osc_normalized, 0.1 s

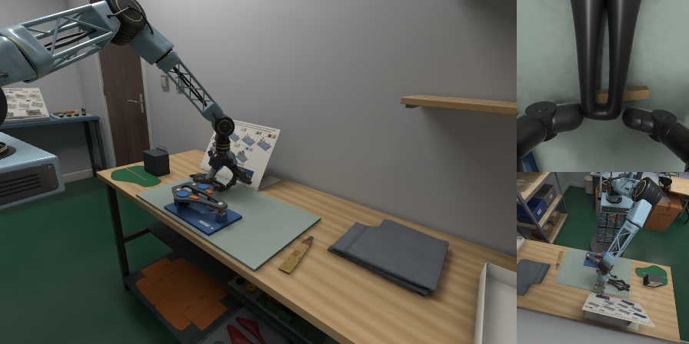R 768 -42 30, 0 1 -100, 96 -28 -1, 37, tips 0 -31 158, 30 124 157, 0 29 160, -30 124 157. Base. Camera -36 -726 514, 79 50 -36, 55 -84 4

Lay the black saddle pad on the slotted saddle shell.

[0.000, 0.000, 0.000, 0.000, 0.000, 0.000, 0.57, 0.000, 0.027, 0.000, 0.000, 0.000, 0.000, 0.000, -0.013, 0.000, 0.000, 0.000, 0.000, 0.000, 0.000, 0.000]
